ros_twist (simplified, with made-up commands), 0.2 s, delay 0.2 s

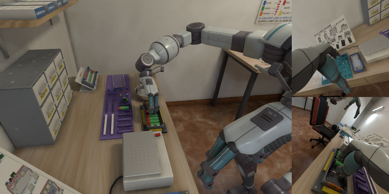R 663 -327 47, 6 24 -97, 18 95 24, 14, tips 21 41 153, 33 75 154, 9 75 154. L 665 189 271, 0 0 -100, -100 0 0, 119, tips 22 14 152, 30 -130 154, 6 -130 154. Base. Camera 925 360 621, -26 -79 -56, -95 31 0

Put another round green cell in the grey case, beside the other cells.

right_twist: {linear: {x: 0.000, y: 0.000, z: 0.000}, angular: {x: 0.00, y: 0.00, z: 0.00}}
right_gripper: {position: 0.017}
right_thumb: {thumb_x: 0.000, thumb_y: 0.000, thumb_z: 0.000}
right_index: {index_x: 0.000, index_y: 0.006, index_z: 0.002}
right_middle: {middle_x: 0.000, middle_y: 0.008, middle_z: 0.002}
left_twist: {linear: {x: 0.000, y: 0.000, z: 0.000}, angular: {x: 0.00, y: 0.00, z: 0.00}}
left_gripper: {position: 0.119}
left_thumb: {thumb_x: 0.000, thumb_y: 0.000, thumb_z: 0.000}
left_index: {index_x: 0.000, index_y: 0.000, index_z: 0.000}
left_middle: {middle_x: 0.000, middle_y: 0.000, middle_z: 0.000}
cmd_vel: {linear: {x: 0.000, y: 0.000}, angular: {z: 0.00}}
